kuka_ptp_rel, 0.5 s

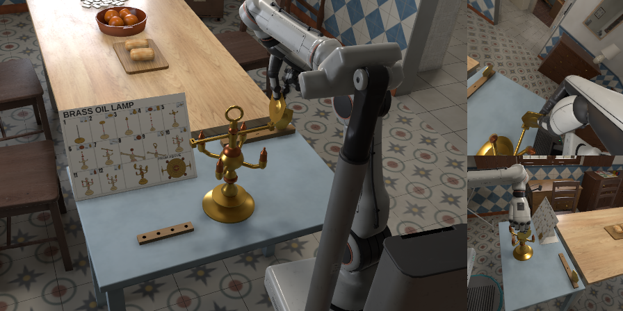R joints -15 10 80 -70 121 59, 572 31 1154, -4 13 -99, 1 -99 -13, 0, tips 21 54 177, 24 73 178, 9 64 89, -14 61 79, -32 59 72. Torso joints 462. Camera -686 578 1975, 75 -24 -62, -27 -96 5

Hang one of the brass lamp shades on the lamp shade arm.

PTP_REL {A1 -4.91, A2 0.88, A3 0.85, A4 -7.75, A5 3.10, A6 2.89}
GRIP(0.3)
SET_thumb({thumb_x 0.1, thumb_y 0.0, thumb_z 1.0})
SET_index({index_x 0.2, index_y 1.6, index_z 1.0})
SET_middle({middle_x 0.0, middle_y 0.0, middle_z 1.1})
SET_ring({ring_x 0.2, ring_y -0.3, ring_z 1.2})
SET_little({little_x 0.5, little_y 0.0, little_z 1.1})
